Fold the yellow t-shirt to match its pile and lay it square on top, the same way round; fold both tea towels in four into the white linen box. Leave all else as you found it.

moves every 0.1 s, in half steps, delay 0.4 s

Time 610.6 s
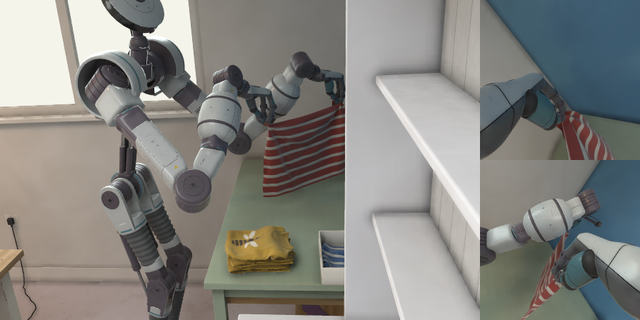C520 R515628710520597514579476556000t521553651i536560653m506565653e452655604 L597629768527595518423532445000t522448652i532433654m505436652e488668774

hold
hold
hold
hold
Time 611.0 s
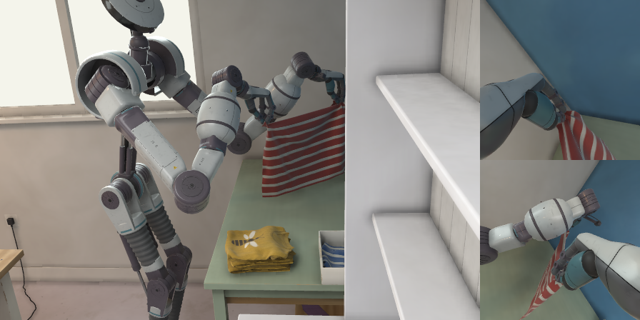C520 R514629709519597514579476556000t521553651i536560653m506565653e451655604 L598629769527594519423533445000t522448652i532433654m505436652e487668774

hold
hold
hold
hold
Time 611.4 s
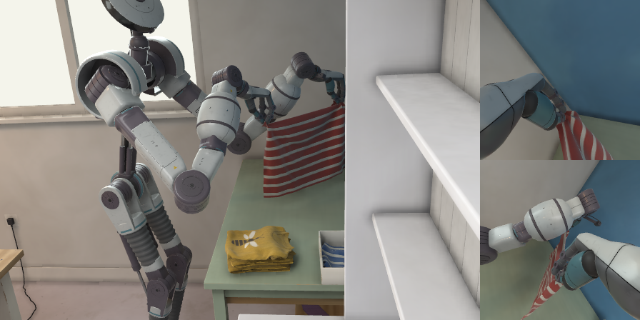C520 R514629709519597514579476556000t521553651i536560653m506565653e451655604 L598629769528594519423533445000t522448652i532433654m505436652e487668774

hold
hold
hold
hold
